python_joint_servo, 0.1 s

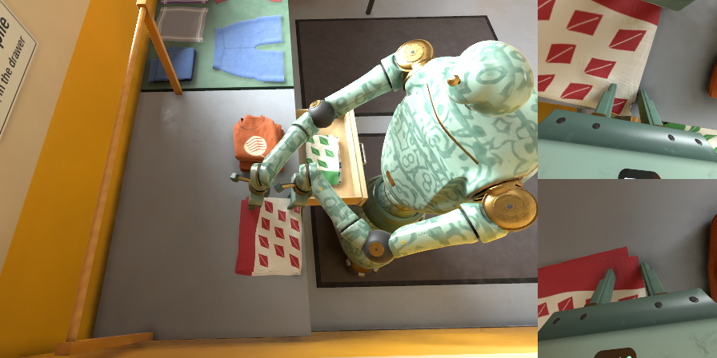R joints 67 4 -59 48 68 -93 -97, 637 -87 816, 22 -1 -97, -31 -95 -6, 45. L joints 64 2 -78 77 74 -105 87, 499 -45 816, 25 -1 -97, -30 -95 -7, 37. Torso joints 312. Base. Camera 673 318 1896, -10 -40 -91, -96 27 -1
right.servo_j([1.170, 0.063, -1.023, 0.837, 1.190, -1.627, -1.685])
right.gripper.move(0.045)
left.servo_j([1.121, 0.030, -1.367, 1.350, 1.291, -1.826, 1.515])
left.gripper.move(0.037)
torso.move(0.312)
base.move(0.000, 0.000, 0.000)

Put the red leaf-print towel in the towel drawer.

right.servo_j([1.171, 0.050, -1.022, 0.814, 1.183, -1.592, -1.703])
right.gripper.move(0.038)
left.servo_j([1.121, 0.031, -1.371, 1.335, 1.291, -1.830, 1.504])
left.gripper.move(0.033)
